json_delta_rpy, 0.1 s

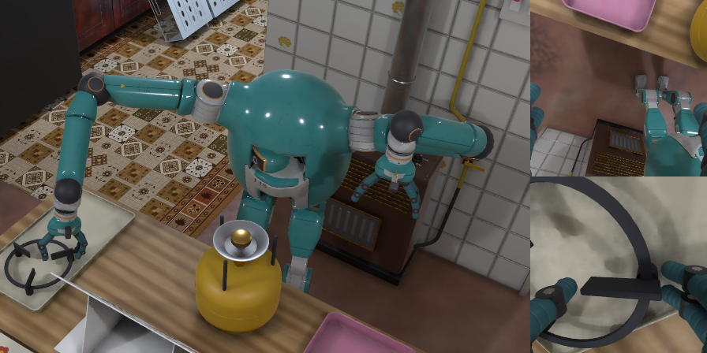R 494 -535 40, 14 -15 -98, -64 74 -20, 72, tips 0 -45 145, 12 44 147, -12 44 147. L 394 319 417, 0 0 -100, 0 -100 0, 126, tips 0 75 145, 12 -74 147, -12 -74 147. Base. Camera 1617 259 1524, -73 -15 -66, -25 96 7

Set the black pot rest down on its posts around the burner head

{}
